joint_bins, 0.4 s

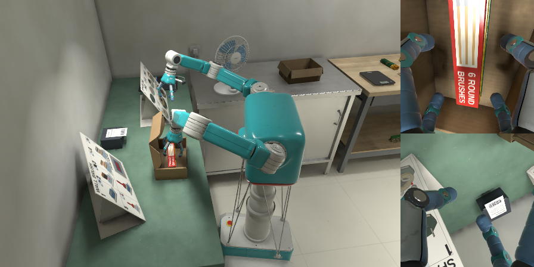R joints 89 55 -47 76 92 -98 10, 575 -242 255, 25 24 -94, 80 49 34, 36, tips 0 -25 123, 97 0 108, 0 25 123, -96 0 108. L joints 118 26 -109 84 110 -61 132, 503 21 79, 21 4 -98, -51 -85 -14, 92, tips 0 53 123, 53 0 124, 0 -52 124, -53 0 123. Torso joints 391. Base. Camera 220 1138 1045, 9 -79 -60, -99 -10 -2

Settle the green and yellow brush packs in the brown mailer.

128 128 128 128 128 128 128 72 128 128 128 128 128 128 128 128 128 128 128 128 112 120 126 108 139 128 111 163 128 124 128 121 128 128 128 135 128 135 128 128 128 128 128 128
